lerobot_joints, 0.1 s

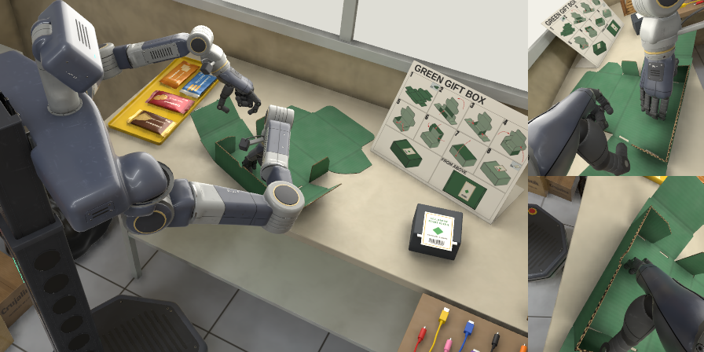R joints 18 73 -83 68 84 -81 -42, 501 -53 35, -5 -39 -92, -3 92 -39, 96, tips 15 -37 106, 22 130 107, 5 128 109, -13 131 104, -30 124 84. L joints 44 74 -72 86 84 -71 3, 535 120 154, -17 -15 -97, -78 62 4, 34, tips 15 -13 109, 15 -80 111, 6 -43 74, -10 -40 66, -22 -39 60. Torso joints 512. Base. Camera -227 -1014 1263, 43 56 -71, 81 -59 2
{"right_j1.pos": 17.7, "right_j2.pos": 73.4, "right_j3.pos": -83.4, "right_j4.pos": 68.0, "right_j5.pos": 83.6, "right_j6.pos": -81.3, "right_j7.pos": -41.5, "right_grip.pos": 100, "right_thumb_x.pos": 14.8, "right_thumb_y.pos": -36.9, "right_thumb_z.pos": 105.6, "right_index_x.pos": 21.5, "right_index_y.pos": 129.9, "right_index_z.pos": 107.1, "right_middle_x.pos": 4.7, "right_middle_y.pos": 128.4, "right_middle_z.pos": 109.1, "right_ring_x.pos": -12.6, "right_ring_y.pos": 131.1, "right_ring_z.pos": 104.1, "right_little_x.pos": -30.4, "right_little_y.pos": 124.2, "right_little_z.pos": 84.5, "left_j1.pos": 43.9, "left_j2.pos": 74.4, "left_j3.pos": -71.8, "left_j4.pos": 86.4, "left_j5.pos": 84.0, "left_j6.pos": -71.4, "left_j7.pos": 3.2, "left_grip.pos": 35, "left_thumb_x.pos": 15.2, "left_thumb_y.pos": -12.9, "left_thumb_z.pos": 109.3, "left_index_x.pos": 15.2, "left_index_y.pos": -80.1, "left_index_z.pos": 110.7, "left_middle_x.pos": 6.1, "left_middle_y.pos": -43.4, "left_middle_z.pos": 74.4, "left_ring_x.pos": -10.4, "left_ring_y.pos": -40.1, "left_ring_z.pos": 65.8, "left_little_x.pos": -21.7, "left_little_y.pos": -39.5, "left_little_z.pos": 59.8, "t1.pos": 511.8, "forward.pos": 0.0, "left.pos": 0.0, "turn_left.pos": 0.0}

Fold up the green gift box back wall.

{"right_j1.pos": 17.2, "right_j2.pos": 72.4, "right_j3.pos": -84.4, "right_j4.pos": 66.8, "right_j5.pos": 83.1, "right_j6.pos": -80.7, "right_j7.pos": -41.5, "right_grip.pos": 100, "right_thumb_x.pos": 16.5, "right_thumb_y.pos": -34.5, "right_thumb_z.pos": 108.1, "right_index_x.pos": 21.1, "right_index_y.pos": 129.6, "right_index_z.pos": 107.2, "right_middle_x.pos": 1.2, "right_middle_y.pos": 137.3, "right_middle_z.pos": 106.6, "right_ring_x.pos": -12.4, "right_ring_y.pos": 131.0, "right_ring_z.pos": 104.4, "right_little_x.pos": -30.5, "right_little_y.pos": 125.3, "right_little_z.pos": 83.6, "left_j1.pos": 39.2, "left_j2.pos": 77.8, "left_j3.pos": -72.6, "left_j4.pos": 80.6, "left_j5.pos": 83.1, "left_j6.pos": -73.5, "left_j7.pos": 11.8, "left_grip.pos": 35, "left_thumb_x.pos": 15.8, "left_thumb_y.pos": -12.5, "left_thumb_z.pos": 109.3, "left_index_x.pos": 14.9, "left_index_y.pos": -80.2, "left_index_z.pos": 110.7, "left_middle_x.pos": 6.1, "left_middle_y.pos": -43.4, "left_middle_z.pos": 74.8, "left_ring_x.pos": -10.5, "left_ring_y.pos": -40.0, "left_ring_z.pos": 65.6, "left_little_x.pos": -21.3, "left_little_y.pos": -39.5, "left_little_z.pos": 59.0, "t1.pos": 510.1, "forward.pos": 0.0, "left.pos": 0.1, "turn_left.pos": 0.0}
